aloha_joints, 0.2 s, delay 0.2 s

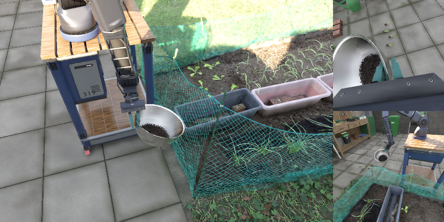R joints -10 61 13 133 28 -57 -9, 674 73 615, 64 -7 -76, -8 -100 3, 18. Camera 1396 -17 1478, -65 22 -73, 31 95 1
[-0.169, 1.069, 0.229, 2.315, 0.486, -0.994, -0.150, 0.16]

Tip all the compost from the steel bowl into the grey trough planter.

[-0.313, 0.854, 0.304, 2.393, 0.586, -0.938, -0.242, 0.00]
